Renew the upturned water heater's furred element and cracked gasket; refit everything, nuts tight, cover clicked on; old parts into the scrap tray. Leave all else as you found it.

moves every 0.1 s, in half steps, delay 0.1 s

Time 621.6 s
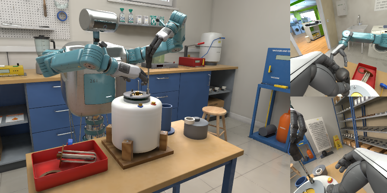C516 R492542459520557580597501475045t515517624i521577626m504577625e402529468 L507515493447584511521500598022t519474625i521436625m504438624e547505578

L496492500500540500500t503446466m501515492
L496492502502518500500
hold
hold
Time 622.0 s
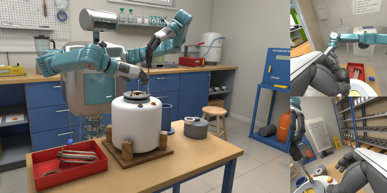C516 R492542459520557580597500475045t515517624i521577626m504577625e402529468 L507515493451584522542501591022t520474625i520436625m503439624e543507568

hold
L498492502502530500500
L496492500502552500500t501445466m502514493
L496492498504542500500
L496492502504520500500
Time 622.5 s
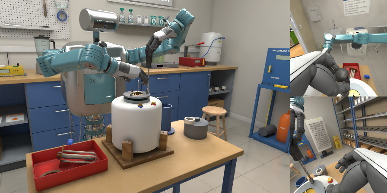C516 R492542459520557580597501475045t515517624i521577626m504577625e402529468 L507515493455584529556502582022t520474625i520435625m503439624e540507561

hold
Lt500446466
hold
Lt497468488i500520493m501507497
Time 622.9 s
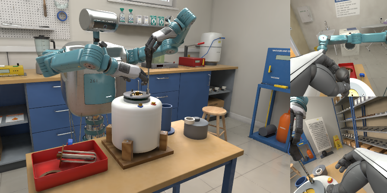C516 R492542459520557580597501475045t515517624i521577626m504577625e402529468 L507515493457584533562501578022t520474625i520435625m503439624e537507558

Lt501500500i500500501m500501500
Lt501501500i500499500m500499500
Lt501501500i500499500m500498500
Lt500501499i500499499m500497500
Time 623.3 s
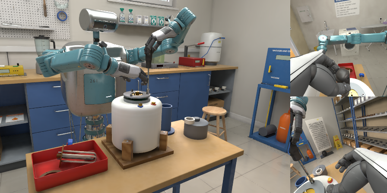C516 R492542459520557580597500475045t515517624i521577626m504577625e402529468 L506514493457584533563501578025t520476625i520433626m503439624e537506558

Lt500501499i500499499m500497500
Lt498506499i500493499m500491500
Lt496505500m501493501
Lt496501500i501495500
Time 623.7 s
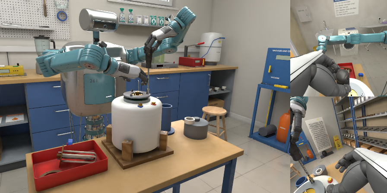C516 R491542460520557580597500475045t515517624i521577626m504577625e402529468 L506514494458584534563500577031t520478624i520430625m503434624e536506557

Lt497498500i501501500
L500500502491492485500t499497500i501503500
L494500505476478458500t499498500e528468566
L491500509464468439500
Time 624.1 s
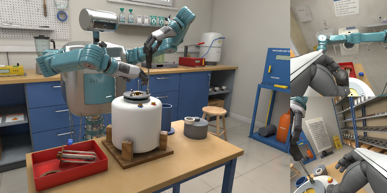C516 R491542459520557580597500475045t515517624i521577626m504577625e402529468 L506514493460586532562500578036t516479624i521427625m504429625e537505559

L489502511459466432500
L491502507467474447500t500495500i500504500m500505500
L494500503483488473500
Lt500495500i500504500
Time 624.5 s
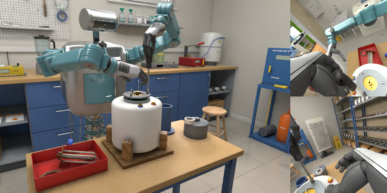C516 R491542460520557580597500475045t515517624i521577626m504577625e402529469 L506515494497600502543500590033t515478624i521429625m504430625e542497575

Lt500495500i500504500m500505500
L500500500t500501500i500499500m500505500
Lt500501500i500499500
Lt500492498i500504499m501501499
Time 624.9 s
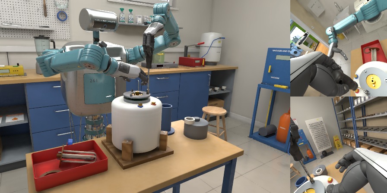C516 R491542460520557580597500475045t515517624i521577626m504577625e402529469 L506515494501600500541500591026t515474625i521432626m504436625e542496575

Lt502478494i499513497m501504498
Lt502477493i499514496
Lt502477493i499514496m500507497
L500496500t502477492i499516495m500508497
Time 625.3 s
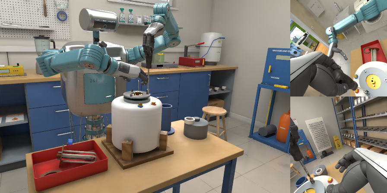C516 R491542460520557580597500475045t515517624i521577626m504577625e402529469 L506515494500600500542500591023t516472624i521433625m504436625e542496575

L500488500
L500480500t502477492
L500476500t502474490i500518494m501509496
L500482500t502472490i500519494
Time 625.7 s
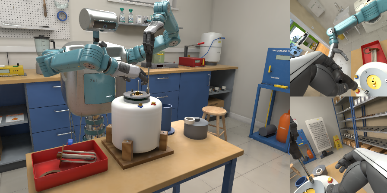C516 R491542460520557580597500475045t515517624i521577626m504577625e402529469 L506513494500600500542500591022t516472624i521433625m504436625e542496575

hold
L500498500m500510496
Lt504470488i498520493
Lt504468487i498521492m500511495
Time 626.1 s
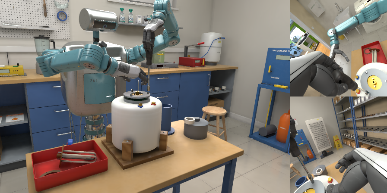C516 R491542460520557580597500475045t515517624i521577626m504577625e402529469 L506511494500600500542500591022t514472624i522433625m504436625e541495574

L494498497500504500500
L462492478500532500500t505468487e480498460
L428486457500564500500e456496420
L408484442498582500500e434498394
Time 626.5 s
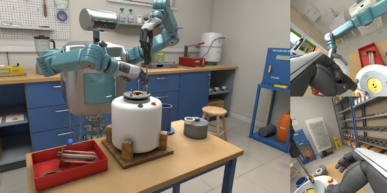C516 R492542460520557579597501475045t515517624i521577626m504577625e402529469 L501510491500600500555500583022t515472624i521433625m504436625e539494571

R498498498496498498500 L410486446498578500500
R490492503478482498500 L443492467498550500500
R480484504459464496500 L479496488
R476480506449454497500
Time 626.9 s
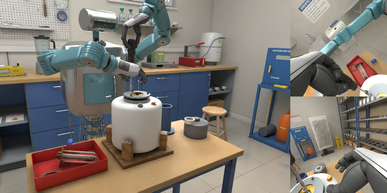C516 R489541459514565575599497484045t515517624i521577626m504577625e403527469 L486507482500600499586500551022t515472624i521433625m504436625e525494552

R474480506447452495500
R472480505447452493500 L500500500500500500500
R470482505447452491500
R471482507449452487500
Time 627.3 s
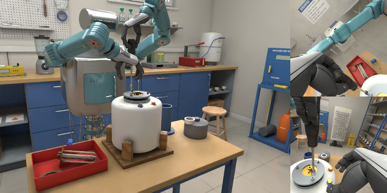C516 R483538459496589546598494520045t515517624i521577626m504577625e410518473 L486507482500600499586500551022t515472624i521433625m504436625e525494552

R469482507452454482500e458478484
R466482505456454476500
R466486505457454472500
R466486505459454468500
